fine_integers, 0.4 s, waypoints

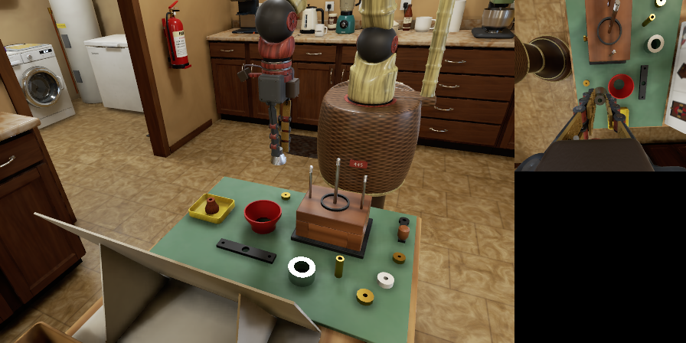R 591 -162 1043, 0 0 -100, 100 -5 0, 20. Camera 1267 78 1399, -79 -35 -51, -38 93 -5
59050,-16197,104346,22758,21640,-31,1953

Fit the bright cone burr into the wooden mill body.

62634,-2715,111636,22790,21685,31,1154
